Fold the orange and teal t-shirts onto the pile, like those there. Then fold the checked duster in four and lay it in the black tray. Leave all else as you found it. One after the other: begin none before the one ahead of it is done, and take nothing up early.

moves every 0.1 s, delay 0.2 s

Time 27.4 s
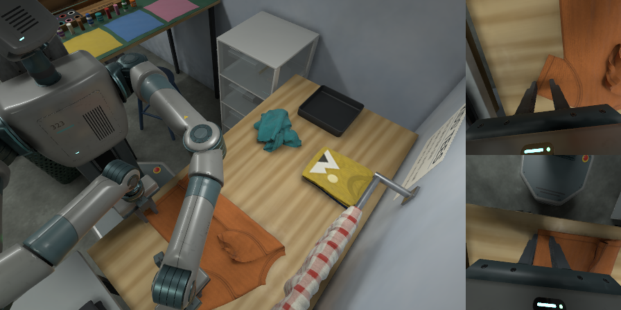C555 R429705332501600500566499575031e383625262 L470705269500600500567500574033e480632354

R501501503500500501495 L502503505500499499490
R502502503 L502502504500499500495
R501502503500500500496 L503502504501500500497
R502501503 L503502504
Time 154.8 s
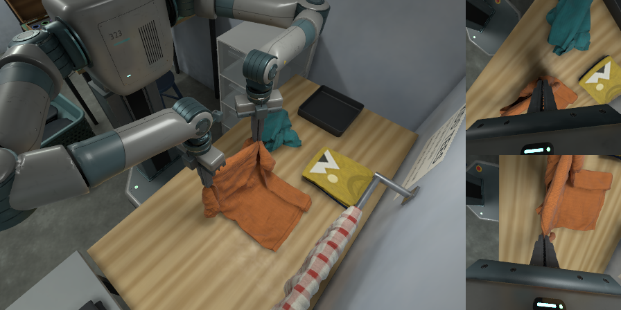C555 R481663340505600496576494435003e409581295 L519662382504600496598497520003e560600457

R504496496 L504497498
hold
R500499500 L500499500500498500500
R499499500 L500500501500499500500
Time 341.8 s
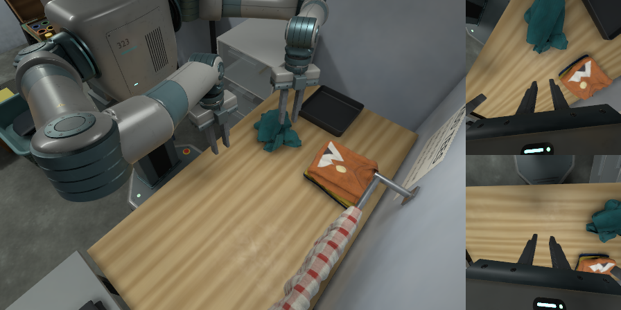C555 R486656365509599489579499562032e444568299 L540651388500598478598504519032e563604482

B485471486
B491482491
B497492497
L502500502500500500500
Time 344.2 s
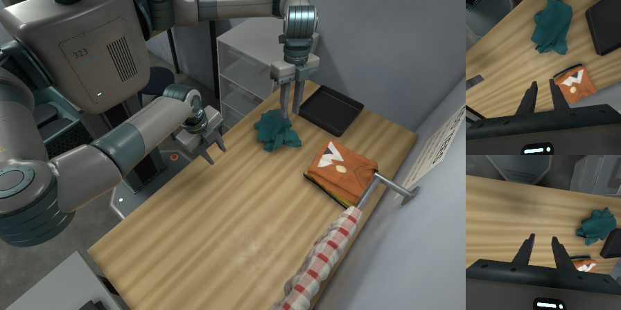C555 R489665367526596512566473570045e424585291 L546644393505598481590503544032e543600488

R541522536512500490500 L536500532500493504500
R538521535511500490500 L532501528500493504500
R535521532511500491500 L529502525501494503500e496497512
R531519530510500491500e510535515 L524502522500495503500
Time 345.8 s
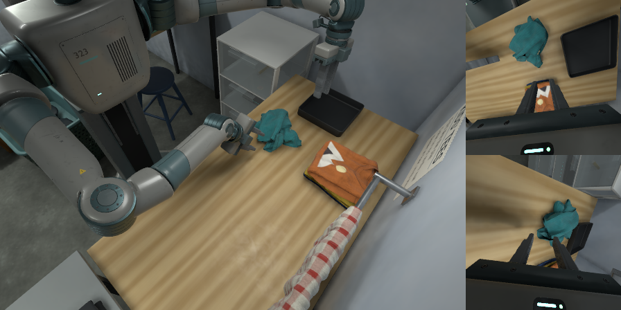C555 R522684396549576542551436557051e435619304 L574646417499599483578512561032e538599503

R501495502501506505496
R502493502501509507500
R503492502501510507500
R503493502501511508500
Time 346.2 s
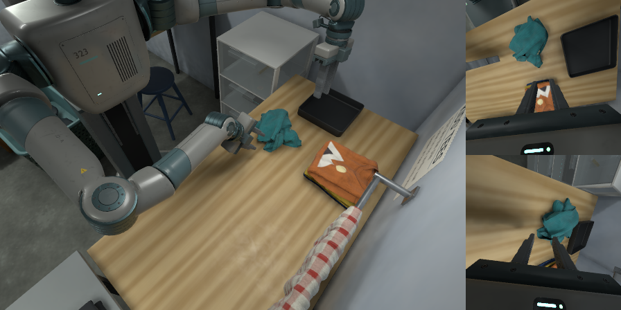C555 R523683397548578541555437554047e436619304 L574646417499599483578511561032e538599503

R503493503501512508495
R504493503502513509500
R505493504502514510500
R505494505502515511500
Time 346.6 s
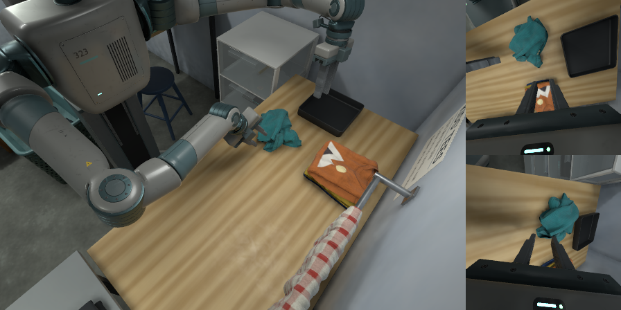C555 R524681397546582535568442545042e439617308 L574646417499599483578512561032e539599503

R506494505502516512496
R507495506502517512500
R508496505502518512500
R508498506501519512500
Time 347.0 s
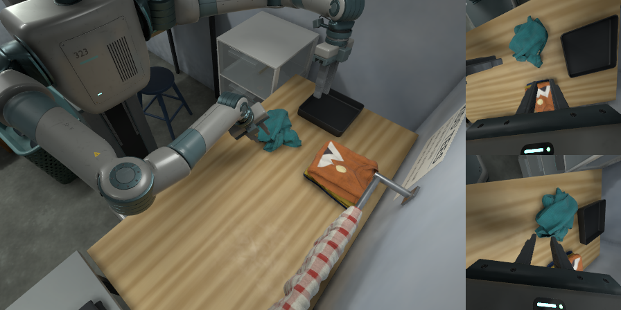C555 R527679399540587530582452530038e444615313 L574646417499599483578512561032e539599503

R508499506501520512497
R508500507500521511500
R508501507500521510500
R508502508500520509500
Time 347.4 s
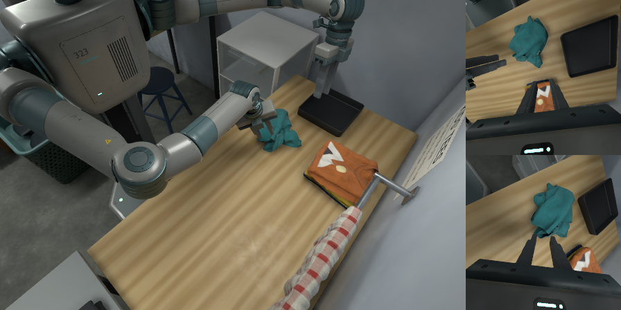C555 R530679401533592523593465509035e450613321 L574646417499599483578511561032e539599503

R508503507500519509500
R508504507500518508500
R508505507500517508497
R507505507500516507497
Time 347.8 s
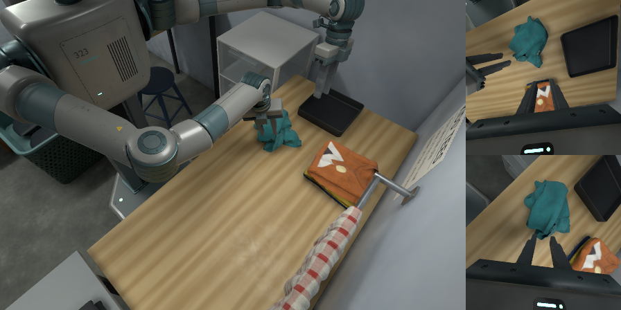C555 R534680404526595516596476486035e455611331 L574646417499599483578511561032e539599503

R507505507500514506500
R506505506500513505500
R506506506500512505500
R506505505500511505500e506509526
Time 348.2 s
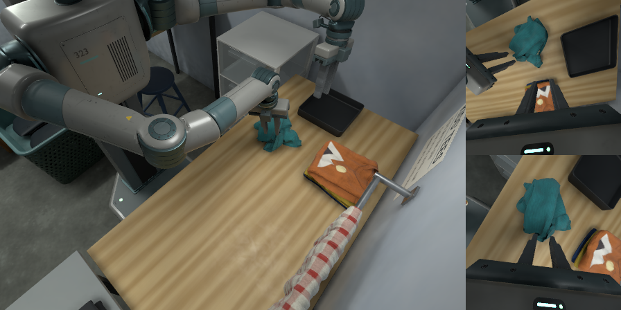C555 R537682406521597512593484468032e459611340 L574646417499599483578511561032e539599503

R505505504500510505500e504516526
R502503502500507503500
hold
hold
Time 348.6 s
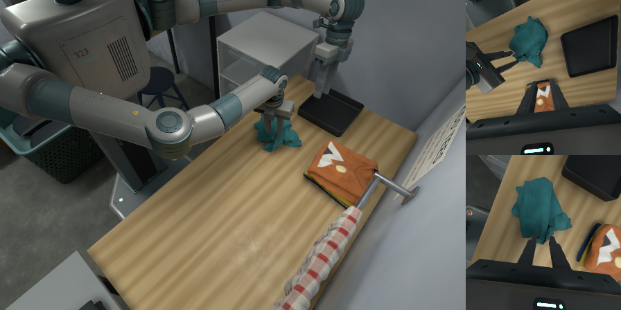C555 R539684408516598510589491456032e461614348 L574646417499599483578512561032e539599503

hold
R499501500
R499502500
Re500506505
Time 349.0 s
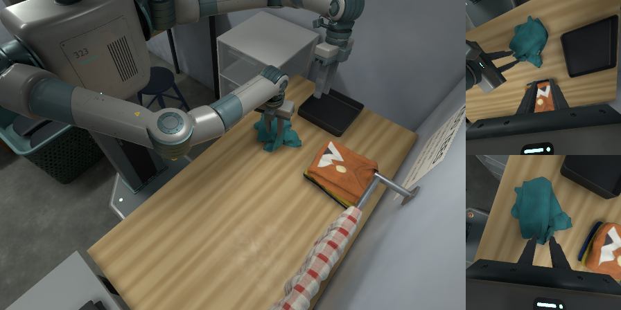C555 R539685408515598510588491454032e461616349 L574646417499599483578512561032e539599503

hold
hold
hold
R499498500500501500488
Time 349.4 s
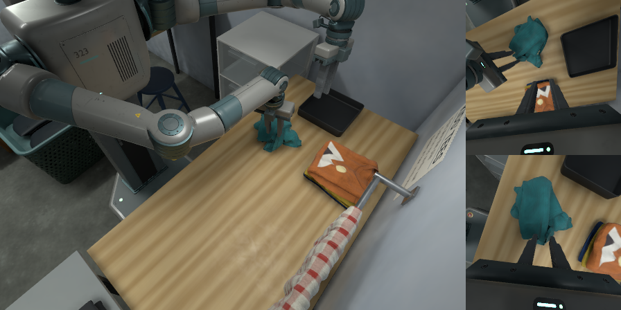C555 R539686408515598510588491454032e460617350 L574646417499599483578512561032e539599503

hold
hold
R498499500
R498499500500500500492
hold
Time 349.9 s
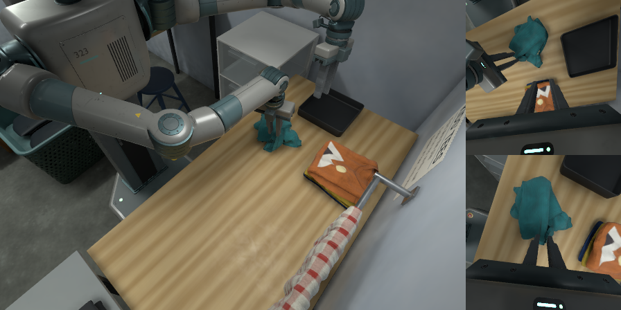C555 R539685408515598510588491453020e461617350 L574646417499599483578512561032e539599503

R498499500500500500488
hold
hold
hold
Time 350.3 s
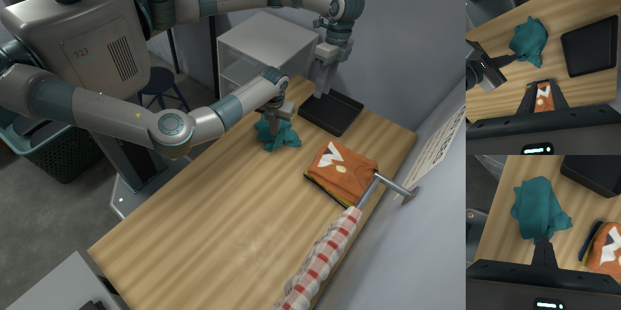C555 R539685408515598510588491453000e461617350 L574646417499599483578512561032e539599503

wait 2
R497499498503499496519
R495500496506499493529
R494503495510499491500
R495506497511499490500
R498513501511500491500
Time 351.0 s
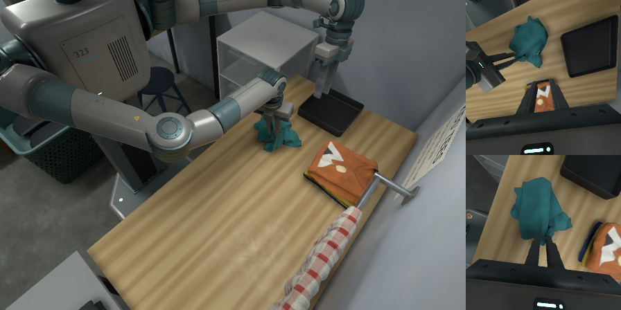C555 R539686408519598512588489454029e459618346 L574646417499599483578512561032e539599503

R501519504509500493500
R503523507507500495500
R504522508505500496500
R503515505503500497500
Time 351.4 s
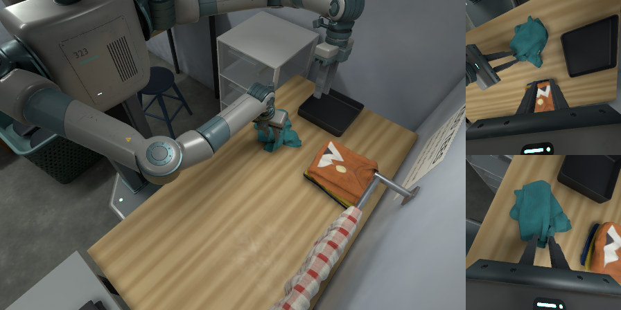C555 R538690407529593524587485452029e454627336 L574646417499599483578512561032e539599503

hold
R499501500
hold
hold
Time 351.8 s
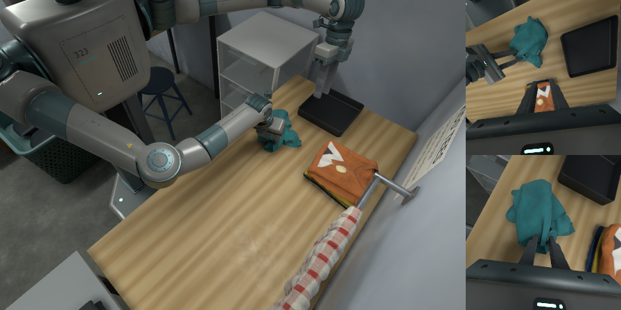C555 R540696409532590528586484452029e452632337 L574646417499599483578512561032e539599503

R498499500500500500490
hold
hold
hold
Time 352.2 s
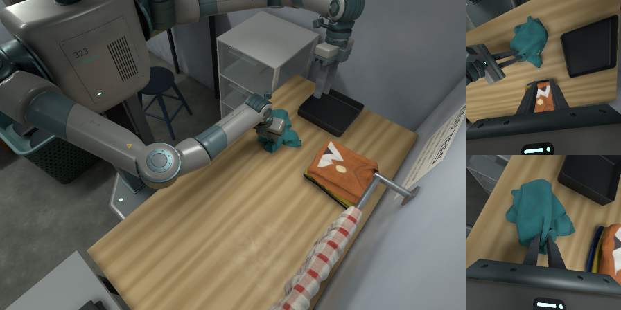C555 R540696409532590528586484452019e452632336 L574646417499599483578512561032e539599503

R499499500500500500492
hold
R499499500500500500494
R499499500500500499494
hold
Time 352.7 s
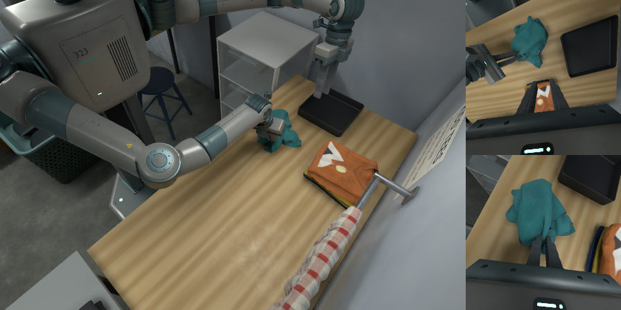C555 R540696409532590528586485452011e452632337 L574646417499599483578512561032e539599503

hold
hold
R498498500500500500490
hold
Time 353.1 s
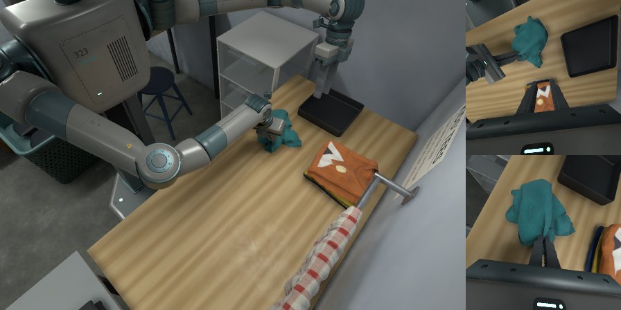C555 R540696409533590528586484452006e451632336 L574646417499599483578512561032e539599503

hold
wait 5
R498489499500501500500 L499496501499500501500
R497479498 L500494502498500501500
R496470497499502500500 L501493503498500501500
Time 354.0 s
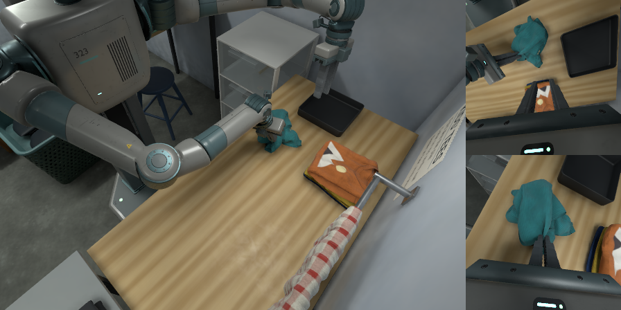C555 R540696409533590528586484452005e452632336 L574646417499599483578512561032e539599503

R496467496499502501500 L501492503498500501500
R495466495499503501500 L501492503498500502500
R495465494 L501492503498500502500
R494463493499503500500 L501492503498500502500
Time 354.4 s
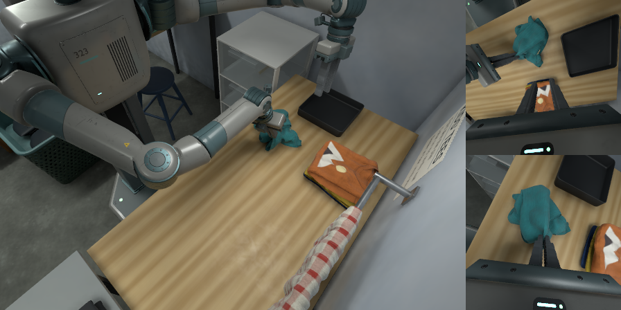C555 R539688408533591527585484450005e452628334 L575644418497598481578514561032e538598504

R494460492499503500500 L500491502497500502500
R492458491498503500500 L498490501496500503500
R491456489497503500500 L497489501496500503500
R490453487496504500500 L496489501495500504500
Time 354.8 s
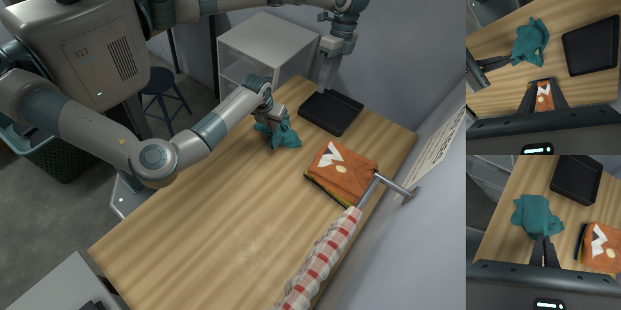C555 R538676406533591525584484448005e453620331 L576642419495597478577518561032e538598505

R489451484495504500500 L495489501494500505500
R487449480494505499500 L494489501494500506500
R486448478494505499500 L494489500493500506500
R484447475494505499500e495466486 L493488500493500506500
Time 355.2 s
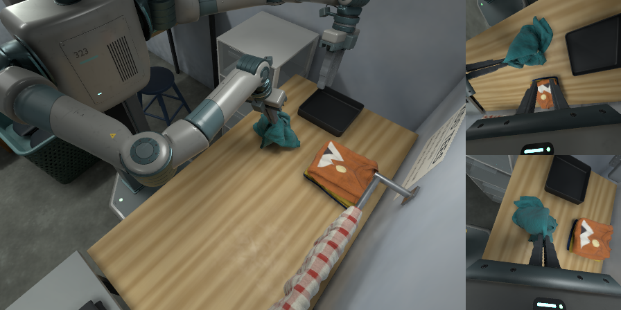C555 R535660402535592519581481445005e453610327 L575639419490596473576525559032e537598506

R484446473494505499500e494466487 L492488499493500506500
R483446471493505499500 L492488498493500506500
R482446470492505499500 L491487496492500507500
R481447469491506498500 L490488493491500507500
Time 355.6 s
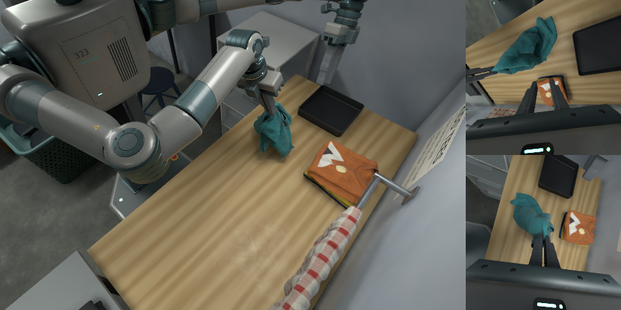C555 R530642394537592511578476442005e452597322 L573635419483592465574536557032e536598508

R481448468491506498500 L488487491491500508500
R481450466491506498500 L486487488491500508500
R480452465491506498500 L484487486491500508500
R480455465491506498500 L482488484491500507500
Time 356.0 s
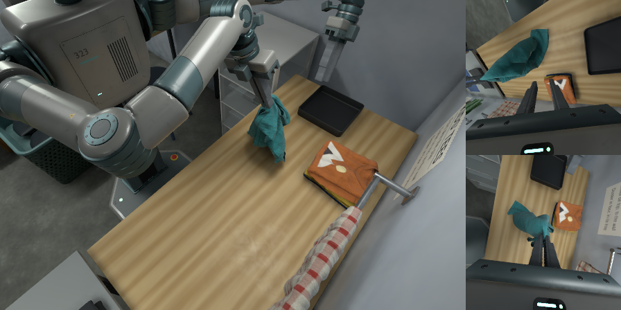C555 R524624383539592499573468439005e448583317 L571631417475586456571547553032e536599510

R480457466491506498500e480455490 L481489483491500507500
R480461467491505499500e478456490 L480490483492500507500
R481464467491505499500e478460491 L480491482492500507500
R481469468492504499500e476462491 L479493480492500507500
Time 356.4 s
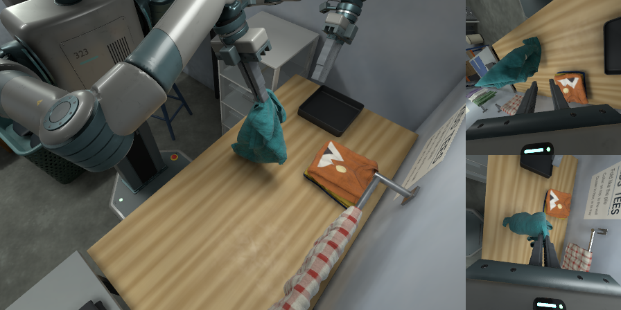C555 R518608371541590487568461438005e442570313 L565628412467579448566559547032e535600511

R482472469492503498500e475464491 L478494478492501507503
R483474470492502498500 L476494476493501507500
R483477472492502498500 L474495476493501507506
R484479472492502499500e479478493 L474495475494500506500
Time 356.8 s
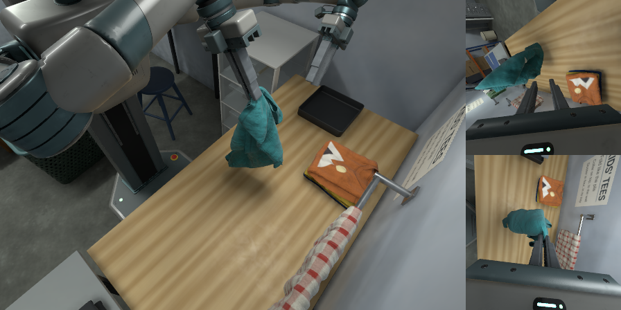C555 R511597360541588476565453440005e433555310 L559625406461570441560568541032e535601511

R484481474492502499500e476474494 L474496475494500506500
R484481474493502499500e476475495 L474496474494500506500
R485483477494501499500 L475496476494501505500
R489488483496501499500 L482497483
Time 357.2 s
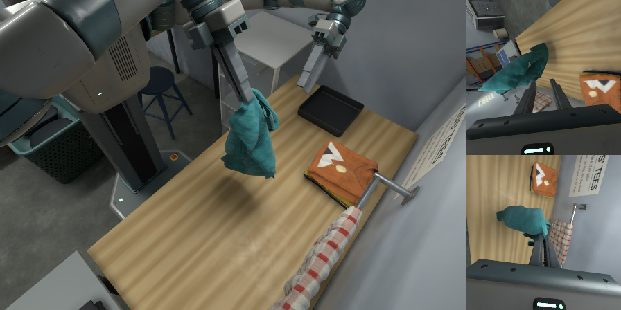C555 R506590350542585467563447443005e425546307 L550624397455563436555576536038e535604510

hold
hold
hold
hold
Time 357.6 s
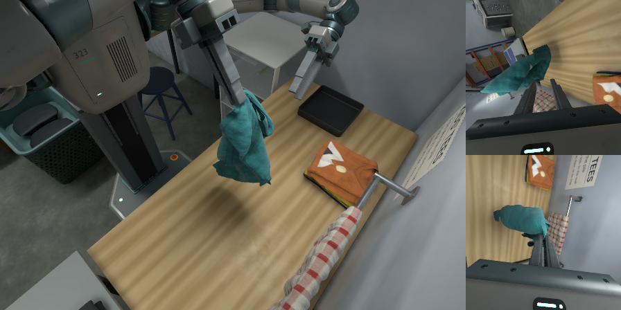C555 R502586344542582462562443445005e420542305 L544623391452557433552580532038e536605508

hold
hold
R498499500500500499500
hold
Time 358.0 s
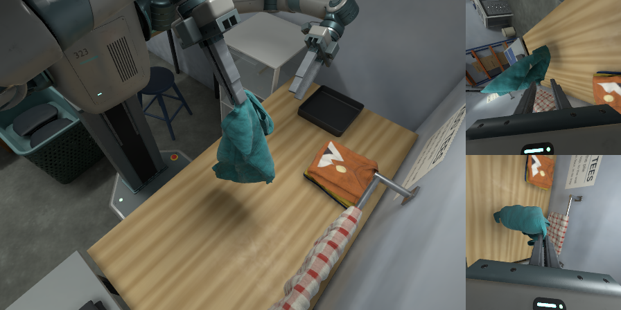C555 R503586344542582462562443445005e420542306 L544623391452557433551580531038e536606508

hold
R498499500
hold
hold
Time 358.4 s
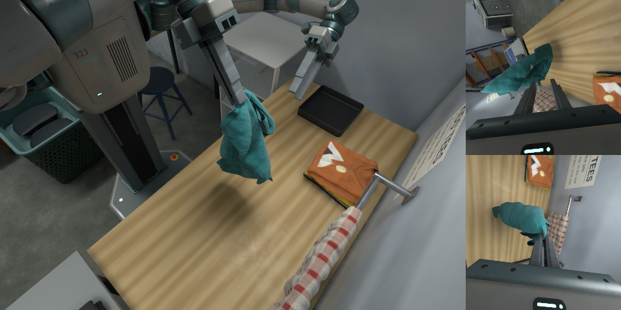C555 R503586344542582462561443445005e420542305 L544623391452557433551580531038e536606508

hold
hold
hold
hold
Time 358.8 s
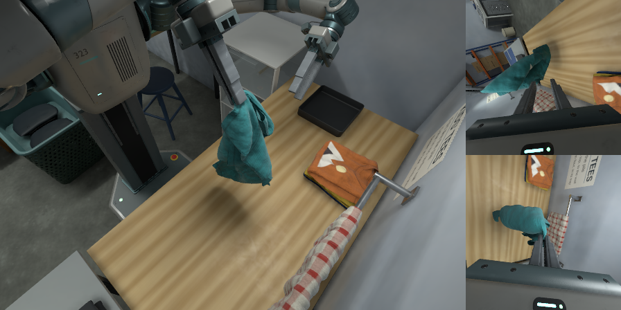C555 R503586344542582462561443445005e420542305 L544623391452557433551580531038e536605508

hold
hold
hold
hold
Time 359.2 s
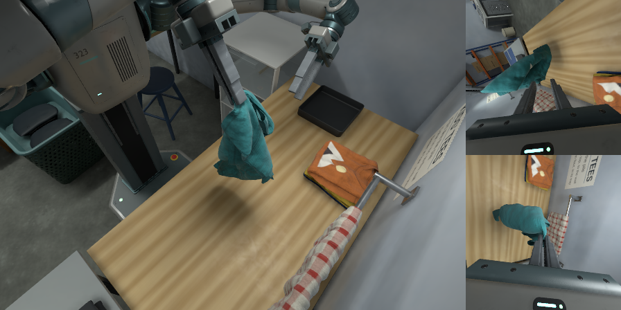C555 R503586344542582462561443445005e420542305 L544623391452557433551580531038e536605508

hold
hold
hold
hold
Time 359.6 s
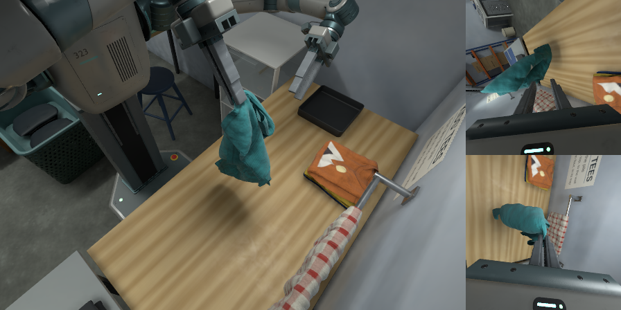C555 R503586344542582462561443445005e420542305 L544623391452557433551580531038e536605508

hold
hold
hold
hold
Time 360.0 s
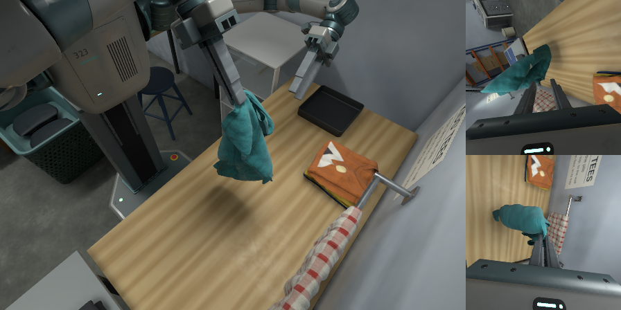C555 R503586344542582462561443445005e420542305 L544623391452557433551580531038e536605508

hold
hold
hold
hold
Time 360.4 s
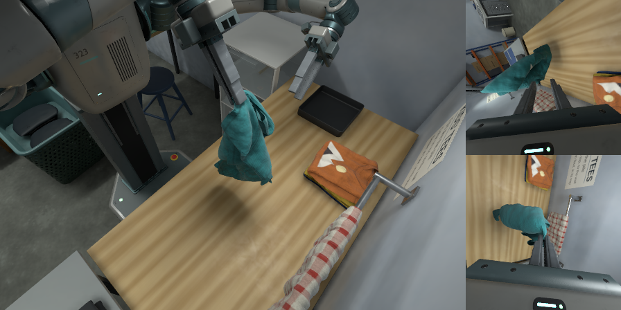C555 R503586344542582462561443445005e420542305 L544623391452557433551580531038e536605508

hold
R498500499501503499500 L497499499498501499500
R497500499503506497500 L497500499496503497503
R497501499505509497500 L496501499495505496500
R497501499506510496500 L496501499495505495500
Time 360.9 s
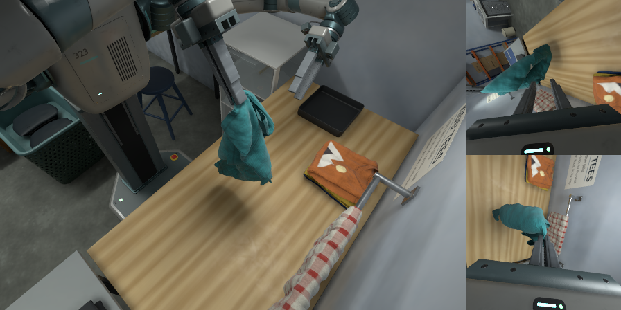C555 R503586344542582462561443445005e420542305 L544623391452557433552580531038e536606508

R497501499506510496500 L495502499495505495500
R497502498506511496500 L495501499494505494500
R496502499506511496500 L495501499494506494500e500500500
R496502499507512496500 L495501499494506494500e500500500
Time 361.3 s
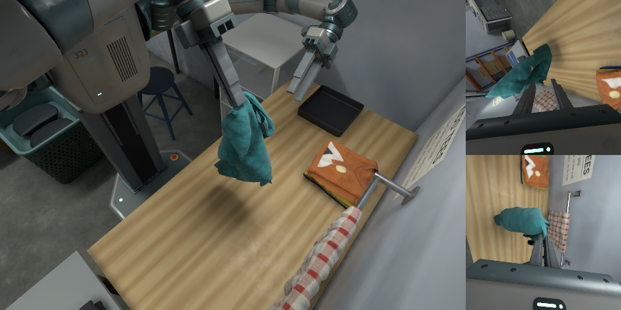C555 R502587344541583462552445435005e420542305 L543624390451555433557579523041e536607508

R496502499507512496500 L495502498494507494500e501503497
R497502498507513496500 L494502498493507494500
R497502498508514495500 L494502498493507493500
R497502498508515495500 L494502498492507493500
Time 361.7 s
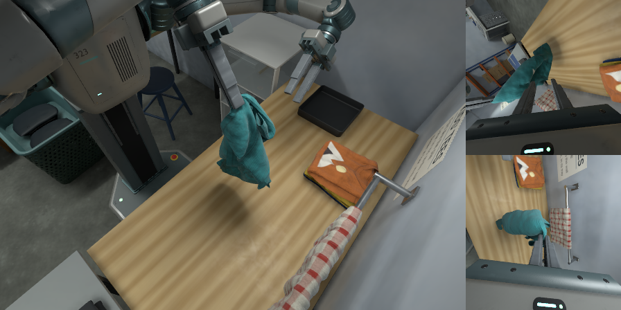C555 R501588343540584463540448424005e420543304 L542625390450554432564576513041e535607509

R496502499509516495500 L494502498492508492500
R496502498509516495500 L493502497491509492503
R496502498510517494500 L493502497491509492500
R496503498510518494500 L493502497491509492500
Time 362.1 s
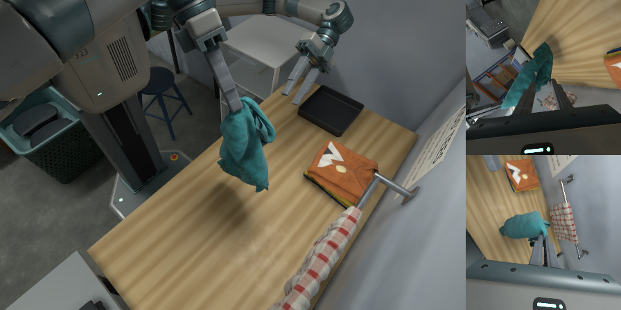C555 R501589343539585465523454414005e420544303 L540626389448551432571571500041e535609509

R496503498510519494500 L492502497491508491500
R496503498510519495500 L492502497490508491500
R497503498511519495500 L491502497489508491500
R497503498511520495500 L491502496489508491500
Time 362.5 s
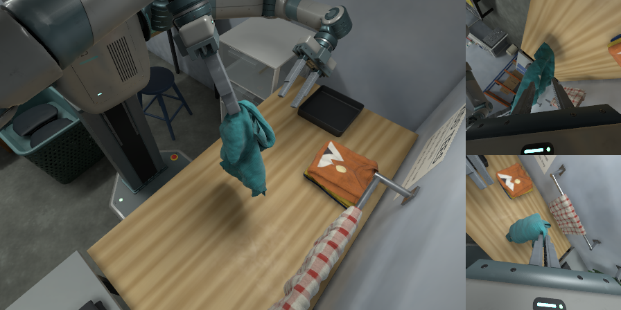C555 R500590342537587467501464407005e419546302 L538627388446549432576563485044e535611508

R497503498511520495500 L491502496490509491500
R496503498511521495500 L491501495490509491500
R496503498511520495500 L491501496489509491500
R496503498511520495500 L491502495489508491500
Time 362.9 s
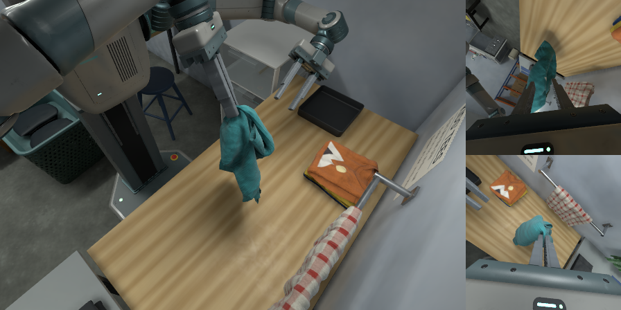C555 R500592341535589470477477406005e419547301 L536629387444546431580551469044e535614508

R496502498511520495500 L491501495489508490500e500506497
R497502498511520495500 L490501494490508491503e501505495
R497502498510520495500 L490501494491507492500
R497502498509520496500 L489501494491505494500
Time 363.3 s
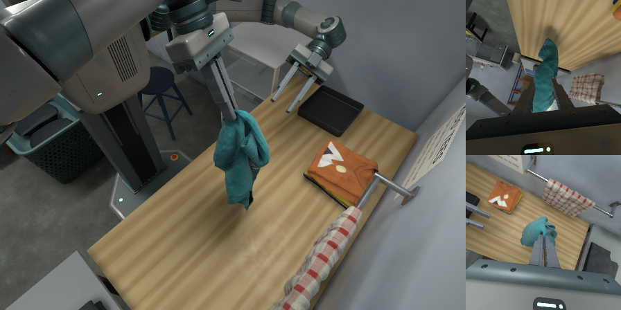C555 R499593341533590473454491412005e418549299 L533629385442543431581537455044e535616507

R497502498508519496500 L489500493492504495500
R496501498507518497500 L489500493492504496500
R496501498507518497500 L489500493492504496500
R497501498507517497500 L489500493493503496500
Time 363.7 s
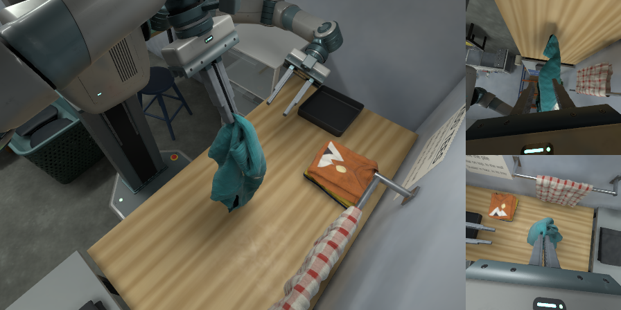C555 R499594340532592476434503425005e418550298 L530630383440540430580525446047e535618506

R497501499507516497500 L489499493493503496500
R497501499506515497500 L490500492494503496500
R497501499506514497500 L490499492494503497500
R497501499506514497500 L490500493494503497503
